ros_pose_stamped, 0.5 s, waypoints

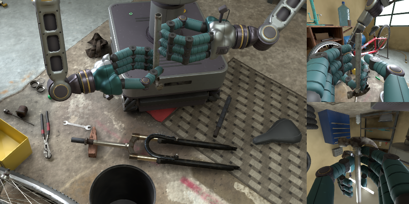R 502 -180 542, -18 98 0, -98 -18 1, 15, tips 0 -25 232, 37 19 234, 0 19 235, -37 20 234. L 506 -149 686, -14 -99 0, -99 14 0, 40, tips 0 36 231, 37 -33 234, 0 -32 234, -37 -33 234. Camera 1372 -421 1402, -62 18 -76, 20 98 7
right_pose: {position: {x: 0.5019, y: -0.1801, z: 0.5423}, orientation: {x: -0.542, y: 0.455, z: 0.543, w: 0.451}}
right_gripper: {position: 0.0152}
right_thumb: {thumb_x: 0.0000, thumb_y: -0.0246, thumb_z: 0.2316}
right_index: {index_x: 0.0368, index_y: 0.0186, index_z: 0.2344}
right_middle: {middle_x: 0.0000, middle_y: 0.0188, middle_z: 0.2349}
right_ring: {ring_x: -0.0368, ring_y: 0.0198, ring_z: 0.2343}
left_pose: {position: {x: 0.5056, y: -0.1487, z: 0.6857}, orientation: {x: 0.463, y: -0.534, z: 0.463, w: 0.534}}
left_gripper: {position: 0.0397}
left_thumb: {thumb_x: 0.0000, thumb_y: 0.0355, thumb_z: 0.2314}
left_index: {index_x: 0.0368, index_y: -0.0328, index_z: 0.2343}
left_middle: {middle_x: 0.0000, middle_y: -0.0324, middle_z: 0.2343}
left_ring: {ring_x: -0.0368, ring_y: -0.0329, ring_z: 0.2343}

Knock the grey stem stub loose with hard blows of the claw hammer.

right_pose: {position: {x: 0.5023, y: -0.1797, z: 0.5433}, orientation: {x: -0.542, y: 0.455, z: 0.543, w: 0.451}}
right_gripper: {position: 0.0006}
right_thumb: {thumb_x: 0.0000, thumb_y: -0.0062, thumb_z: 0.2242}
right_index: {index_x: 0.0369, index_y: 0.0084, index_z: 0.2305}
right_middle: {middle_x: 0.0000, middle_y: 0.0070, middle_z: 0.2303}
right_ring: {ring_x: -0.0369, ring_y: 0.0106, ring_z: 0.2309}
left_pose: {position: {x: 0.5037, y: -0.1637, z: 0.6858}, orientation: {x: 0.465, y: -0.535, z: 0.463, w: 0.532}}
left_thumb: {thumb_x: 0.0000, thumb_y: 0.0358, thumb_z: 0.2313}
left_index: {index_x: 0.0369, index_y: -0.0329, index_z: 0.2349}
left_ring: {ring_x: -0.0369, ring_y: -0.0326, ring_z: 0.2342}
